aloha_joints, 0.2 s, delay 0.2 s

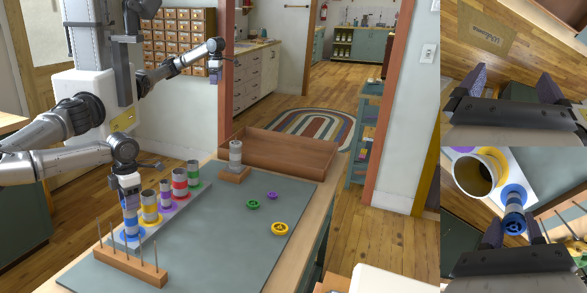R joints 99 93 -102 141 -93 89 1, 291 -388 969, 0 0 -100, 73 -68 0, 42. L joints -7 89 34 113 100 -115 24, 345 517 1135, 0 0 -100, 0 -100 0, 94. Torso joints 459. Base. Camera 729 -1152 1513, -19 90 -40, 98 21 0
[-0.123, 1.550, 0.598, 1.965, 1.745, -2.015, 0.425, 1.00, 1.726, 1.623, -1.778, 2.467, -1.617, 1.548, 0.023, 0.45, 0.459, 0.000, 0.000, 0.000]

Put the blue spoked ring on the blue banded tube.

[-0.123, 1.550, 0.598, 1.965, 1.745, -2.015, 0.425, 1.00, 1.710, 1.621, -1.787, 2.464, -1.637, 1.530, 0.023, 0.39, 0.459, 0.000, 0.000, 0.000]
